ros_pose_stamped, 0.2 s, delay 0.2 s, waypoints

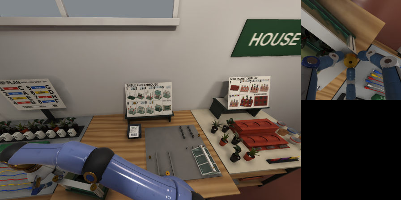R 256 607 185, 0 1 -100, 4 100 1, 32, tips 0 -24 147, 21 12 147, -21 12 147. Base. Camera 27 143 804, 81 -8 -58, -9 -100 0
pose: {position: {x: 0.2559, y: 0.6073, z: 0.1848}, orientation: {x: 0.020, y: 1.000, z: 0.005, w: 0.001}}
gripper: {position: 0.0317}
thumb: {thumb_x: 0.0000, thumb_y: -0.0235, thumb_z: 0.1466}
index: {index_x: 0.0206, index_y: 0.0117, index_z: 0.1466}
middle: {middle_x: -0.0210, middle_y: 0.0122, middle_z: 0.1465}
base: {forward: 0.0000, left: 0.0000, turn_left: 0.000}

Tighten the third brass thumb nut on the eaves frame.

pose: {position: {x: 0.2555, y: 0.6071, z: 0.1846}, orientation: {x: -0.400, y: 0.917, z: 0.001, w: 0.002}}
gripper: {position: 0.0315}
thumb: {thumb_x: 0.0000, thumb_y: -0.0231, thumb_z: 0.1465}
index: {index_x: 0.0199, index_y: 0.0118, index_z: 0.1465}
middle: {middle_x: -0.0208, middle_y: 0.0117, middle_z: 0.1464}
base: {forward: 0.0000, left: -0.0002, turn_left: 0.000}
